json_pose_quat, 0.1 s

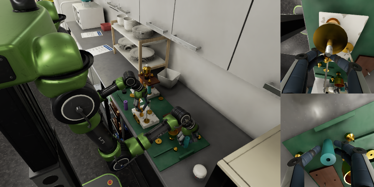R 578 -230 1049, 0 0 -100, -95 30 0, 34, tips 0 -26 146, 12 25 147, -12 25 147. L 454 83 1094, -9 -25 -96, 100 -2 -9, 7, tips 0 12 143, 12 -12 146, -12 -13 146. Base. Camera 82 -623 1856, 36 70 -62, 89 -46 -1
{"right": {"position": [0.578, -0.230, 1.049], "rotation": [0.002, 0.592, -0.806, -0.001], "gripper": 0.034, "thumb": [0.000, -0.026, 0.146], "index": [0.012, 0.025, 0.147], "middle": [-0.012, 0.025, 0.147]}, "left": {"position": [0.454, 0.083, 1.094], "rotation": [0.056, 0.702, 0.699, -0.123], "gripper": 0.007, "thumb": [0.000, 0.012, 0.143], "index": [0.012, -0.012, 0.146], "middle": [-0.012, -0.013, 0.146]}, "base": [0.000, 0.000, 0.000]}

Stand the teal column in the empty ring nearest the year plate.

{"right": {"position": [0.578, -0.229, 1.048], "gripper": 0.022, "thumb": [0.000, -0.020, 0.146], "index": [0.012, 0.020, 0.147], "middle": [-0.012, 0.019, 0.147]}, "left": {"position": [0.454, 0.084, 1.095], "rotation": [0.057, 0.702, 0.699, -0.122], "gripper": 0.005, "thumb": [0.000, 0.013, 0.143]}}
